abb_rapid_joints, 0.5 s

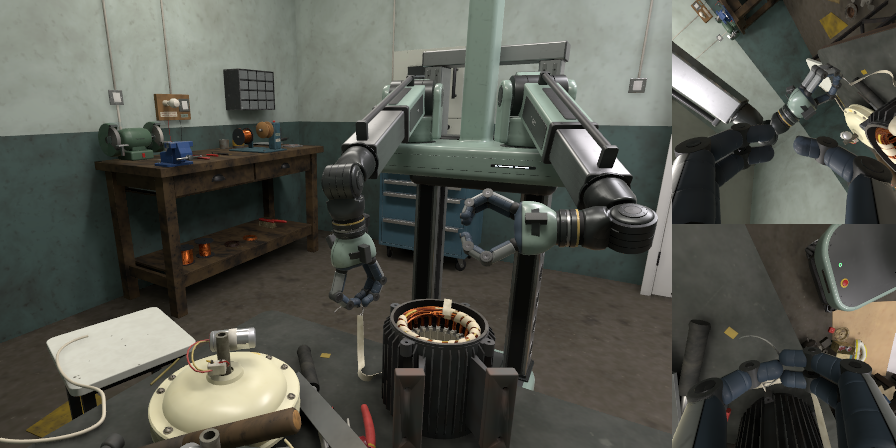R joints -12 77 241 7 -82 -146, 652 -11 89, -11 10 -99, -91 38 14, 0, tips 0 -10 129, 12 4 130, -12 4 130. L joints 24 70 169 80 -101 -152, 599 153 255, 17 -98 -9, 62 18 -77, 18, tips 0 18 129, 12 -17 130, -12 -17 130. Torso joints 692. Camera 1307 350 455, -81 -52 -26, -53 85 -1
T_ROB_R: MoveAbsJ [-12.1,76.8,240.8,6.8,-82.1,-146.4], vmax, fine, tool0;
T_ROB_R: g_MoveTo 0.0;
T_ROB_R: Set_thumb [0.0,-9.8,129.1];
T_ROB_R: Set_index [11.5,3.7,129.9];
T_ROB_R: Set_middle [-11.5,3.6,129.8];
T_ROB_L: MoveAbsJ [23.7,69.8,169.3,80.2,-100.9,-151.6], vmax, fine, tool0;
T_ROB_L: g_MoveTo 17.6;
T_ROB_L: Set_thumb [0.0,17.9,129.4];
T_ROB_L: Set_index [11.5,-16.8,130.5];
T_ROB_L: Set_middle [-11.5,-16.9,130.5];
Set_torso [692.0];

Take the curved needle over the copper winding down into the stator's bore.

T_ROB_R: MoveAbsJ [-9.3,78.0,241.4,21.8,-86.7,-123.9], vmax, fine, tool0;
T_ROB_R: Set_thumb [0.0,-6.8,127.1];
T_ROB_R: Set_index [11.5,2.1,129.2];
T_ROB_R: Set_middle [-11.5,2.0,129.3];
T_ROB_L: g_MoveTo 18.1;
T_ROB_L: Set_index [11.5,-17.1,130.6];
T_ROB_L: Set_middle [-11.5,-17.1,130.6];
